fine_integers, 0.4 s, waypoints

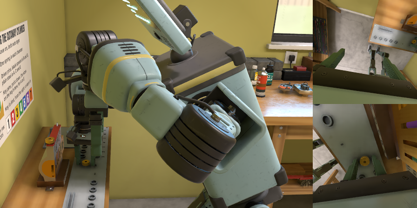R 414 -35 15, 0 0 -100, 98 -18 0, 40. L 352 307 267, 1 0 -100, 0 -100 0, 110. Base. Camera 310 1020 608, -12 -93 -34, -99 11 4
41425,-3503,1516,-24062,-20142,5,3974,35161,30660,26687,-31402,-19,-118,11000,0,0,0

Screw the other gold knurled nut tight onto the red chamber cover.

41420,-3509,1521,-24066,-20137,5,0,35191,30655,26687,-31402,-19,-118,11000,0,-10,0
